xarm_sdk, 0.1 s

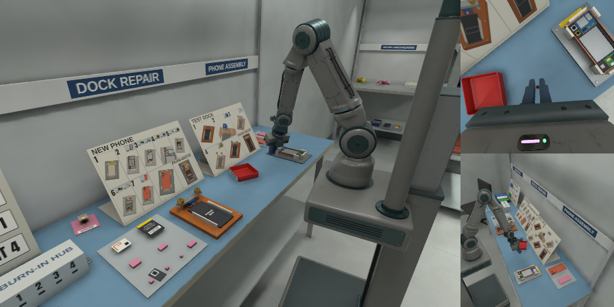R 426 -171 89, 30 -26 -92, -66 -75 0, 8. Camera 47 947 614, 44 -80 -42, -88 -48 -1
arm.set_servo_cartesian([426.5, -170.6, 89.2, -180.0, -23.4, -41.5])
arm.set_gripper_position(65)

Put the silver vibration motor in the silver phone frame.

arm.set_servo_cartesian([396.8, -223.2, 88.8, -180.2, -24.7, -47.4])
arm.set_gripper_position(0)
